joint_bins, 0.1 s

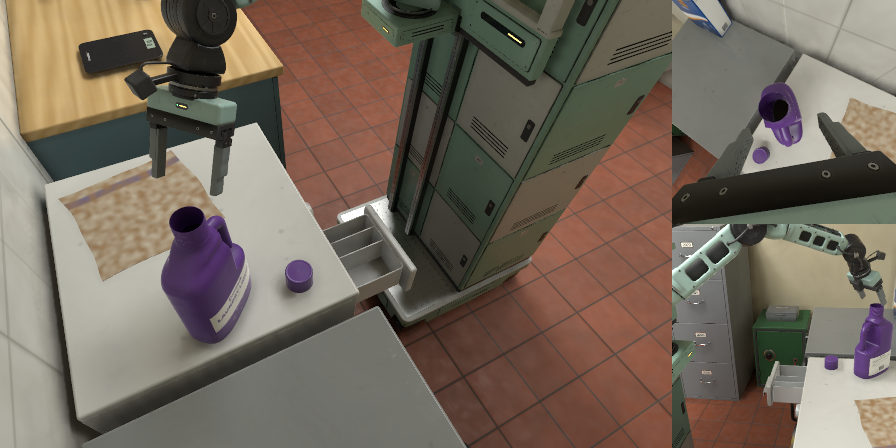R joints -36 50 -15 62 29 41 149, 871 263 1174, 38 35 -86, 68 -73 0, 87. Torso joints 811. Camera 886 746 1642, -29 -53 -80, -89 46 3

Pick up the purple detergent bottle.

128 130 128 125 128 128 129 202 128
